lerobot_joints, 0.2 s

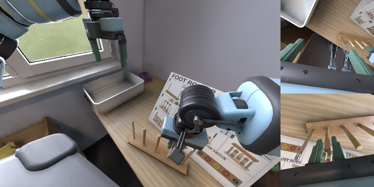R joints 138 14 -99 112 -78 80 -92, 397 1 882, 0 0 -100, -14 99 0, 22. L joints 163 52 -98 98 -61 110 -130, 459 295 1117, 0 0 -100, 0 -100 0, 110. Torso joints 326. Base. Head 28 39. Camera 215 41 1237, 68 37 -63, 48 -88 0
{"right_j1.pos": 137.5, "right_j2.pos": 14.1, "right_j3.pos": -99.1, "right_j4.pos": 111.9, "right_j5.pos": -78.3, "right_j6.pos": 79.6, "right_j7.pos": -92.5, "right_grip.pos": 20, "left_j1.pos": 163.1, "left_j2.pos": 51.5, "left_j3.pos": -97.6, "left_j4.pos": 97.6, "left_j5.pos": -61.0, "left_j6.pos": 110.3, "left_j7.pos": -130.3, "left_grip.pos": 100, "t1.pos": 325.7, "forward.pos": 0.0, "left.pos": 0.0, "turn_left.pos": 0.0, "pan.pos": 28.4, "tilt.pos": 38.9}

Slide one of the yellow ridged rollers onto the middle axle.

{"right_j1.pos": 141.1, "right_j2.pos": 14.7, "right_j3.pos": -96.0, "right_j4.pos": 110.8, "right_j5.pos": -73.4, "right_j6.pos": 82.5, "right_j7.pos": -94.0, "right_grip.pos": 20, "left_j1.pos": 163.1, "left_j2.pos": 51.5, "left_j3.pos": -97.6, "left_j4.pos": 97.6, "left_j5.pos": -61.0, "left_j6.pos": 110.3, "left_j7.pos": -130.3, "left_grip.pos": 100, "t1.pos": 325.2, "forward.pos": 0.0, "left.pos": 0.0, "turn_left.pos": 0.0, "pan.pos": 28.4, "tilt.pos": 38.9}
